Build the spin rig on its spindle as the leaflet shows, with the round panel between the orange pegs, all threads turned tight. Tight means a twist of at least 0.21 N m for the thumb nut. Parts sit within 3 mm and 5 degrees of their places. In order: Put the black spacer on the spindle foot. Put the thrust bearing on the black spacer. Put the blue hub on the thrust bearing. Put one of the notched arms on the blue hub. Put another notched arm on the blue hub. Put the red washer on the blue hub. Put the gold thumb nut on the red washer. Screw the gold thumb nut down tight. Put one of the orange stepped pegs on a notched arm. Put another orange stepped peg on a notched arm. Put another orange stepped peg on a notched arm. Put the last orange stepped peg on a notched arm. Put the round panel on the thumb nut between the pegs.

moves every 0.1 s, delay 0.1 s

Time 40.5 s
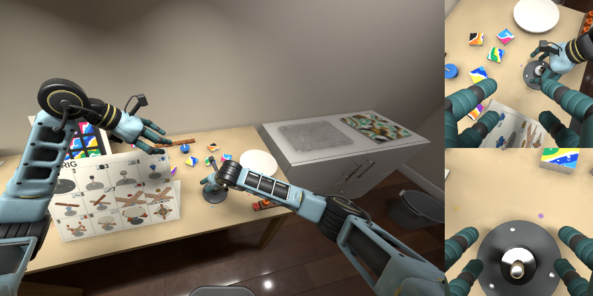C543 R492642343471585543584502554074t519455631i519545631m481545631r481455631e577597286 L455576336550579536559500419041t519528631i519471631m481472631r481529632e397586270 E500543

R507474501500502500500r500501500
R520466503500503500500r500501500
R537468506500505500500
R552477510500506500500
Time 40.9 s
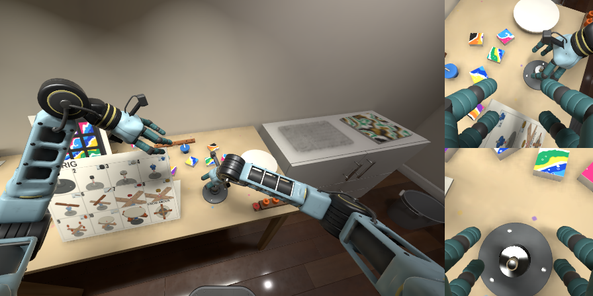C543 R496634344471585544585502553072t519456631i519544631m481544631r481456631e579595287 L455576336550579536559500419041t519528631i519471631m481472631r481529632e398586270 E500543

R564487512499508499500
R569495514499508499500e541493483
R571500514499509499500
R571503514500509499500
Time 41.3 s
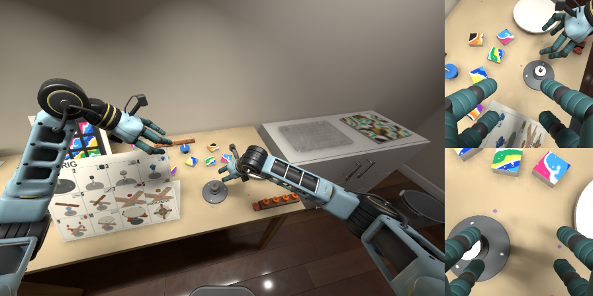C543 R518630349476586545590502544072t519456631i519544631m481544631r481456631e595591283 L455576336550579536559500419041t519528631i519471631m481472631r481529632e397586270 E500543

R571505513500509499500
R570508514500508499500
R570511514499508499500
R569514514499509499500
